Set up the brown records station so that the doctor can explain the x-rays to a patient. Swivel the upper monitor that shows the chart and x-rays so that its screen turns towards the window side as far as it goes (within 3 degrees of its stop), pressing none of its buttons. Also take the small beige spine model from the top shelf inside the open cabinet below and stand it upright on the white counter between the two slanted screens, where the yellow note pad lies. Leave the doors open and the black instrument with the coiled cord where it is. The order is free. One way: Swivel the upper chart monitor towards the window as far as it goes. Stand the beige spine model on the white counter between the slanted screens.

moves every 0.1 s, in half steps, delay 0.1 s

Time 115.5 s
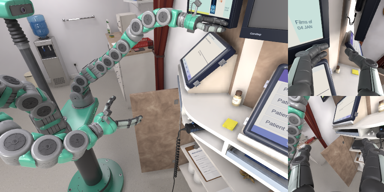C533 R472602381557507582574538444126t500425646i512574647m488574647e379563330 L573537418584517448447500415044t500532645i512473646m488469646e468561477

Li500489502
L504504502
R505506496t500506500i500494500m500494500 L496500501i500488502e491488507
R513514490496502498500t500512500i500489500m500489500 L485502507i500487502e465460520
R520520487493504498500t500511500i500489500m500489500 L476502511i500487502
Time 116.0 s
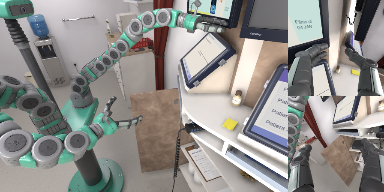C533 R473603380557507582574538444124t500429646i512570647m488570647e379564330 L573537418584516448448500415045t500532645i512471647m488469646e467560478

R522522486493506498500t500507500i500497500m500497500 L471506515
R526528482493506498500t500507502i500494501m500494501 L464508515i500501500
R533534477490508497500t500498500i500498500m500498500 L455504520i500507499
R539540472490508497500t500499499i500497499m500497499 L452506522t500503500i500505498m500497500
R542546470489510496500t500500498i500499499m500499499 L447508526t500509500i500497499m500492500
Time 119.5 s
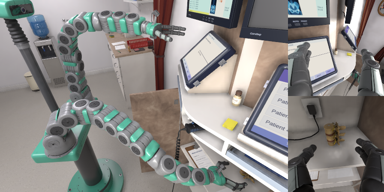C533 R599703364593530521522500402103t500440646i512559647m488559647e486647373 L533545438584517448447500415126t500575646i512426647m488426647e412530488

R503500500
hold
R501502502
R515506506
R534510511502498499500
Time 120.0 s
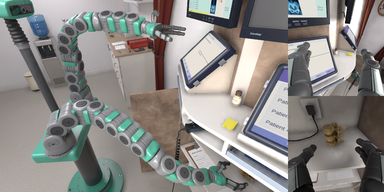C533 R600703364593530520521500402103t500440646i512559647m488559647e487649374 L533545438584517448447500415126t500575646i512426647m488426647e413530488

R548514516500496500500
R551516516500496500500
R548510516
R544510514
R539508511
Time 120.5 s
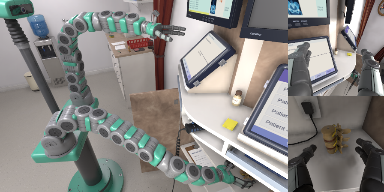C533 R612706368593530523524500403103t500440646i512559647m488559647e493658373 L533545438584517448447500415126t500575646i512426647m488426647e412530488

R533512510t500504500i500499500m500499500
R529506508500498500500t500507500i500493500m500493500
R521506504t500506500i500491500m500491500
R511500501500500497500t500503500i500496500m500496500
Ri500496500m500496500 L500500500
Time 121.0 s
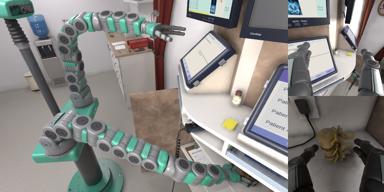C533 R620708370592530523524500403090t500446645i512553647m488553647e496667368 L533545438584517448447500415126t500575646i512426647m488426647e412530488

Ri500501500
R502498499t500504500i500501500m500495500 L500500500
Rt500509500i500501500m500491500
R502500499t500511500m500489500 L500500500
R500500497t500509500m500488500
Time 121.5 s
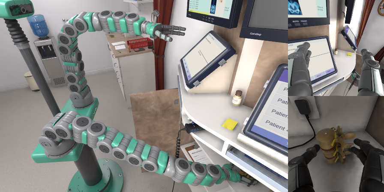C533 R620708370593529523524500403081t500451646i512553647m488546647e496670368 L533545438584517448447500415126t500575646i512426647m488426647e413530488

Rt500506500m500488500
Rt500494500m500499500
Rt500499500i500496500m500497499
Rt500505500i500492500m500494499
R500498500t500509500i500491500m500493499
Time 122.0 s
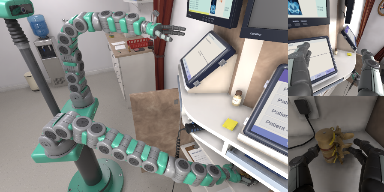C533 R620708370593529523524500403075t500453646i512551647m488539647e496670367 L533545438584517448447500415126t500575646i512426647m488426647e412530488

R500492500m500493499
R500484500t500511499i500492500m500488499
R490474497m500487499
R481472495t500512499e502418496
R482478499m500486498
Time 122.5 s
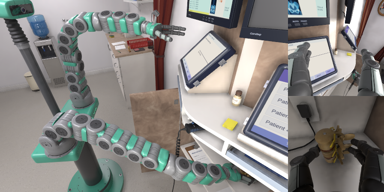C533 R619704369593529523524500403069t500455646i512545647m488539647e497664368 L533545438584517448447500415126t500575646i512426647m488426647e412530488

hold
R497502502
hold
R497498500
R487484493500496503500
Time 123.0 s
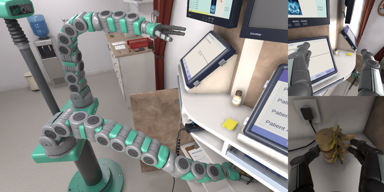C533 R617702369593529523524500403069t500456646i512544647m488539647e496656367 L533545438584517448447500415126t500575646i512426647m488426647e412530488

R471466485500494503500
R451450472498492504500
R433454466498492507500
R422446455499494506500
R416450451499496506500
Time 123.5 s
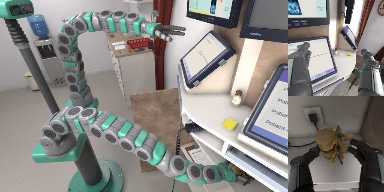C533 R606693363591532527529499404069t500456646i512543647m488539647e492640362 L533545438584517448447500415126t500575646i512426647m488426647e412530488

R414454451499496506500
R412454452
R412452455
R412450455500498503500
R411446458500496503500
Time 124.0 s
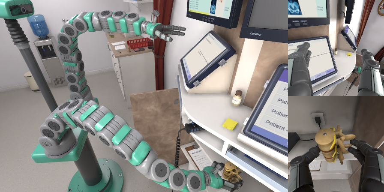C533 R583680351590534528530500405068t500456646i512543647m488539647e477618348 L533545438583517448447500415126t500575646i512426647m488426647e413530488

R411446460i500497500
R415438465500498503500
R415434472
R421426480e427420471
R426418489e430416481
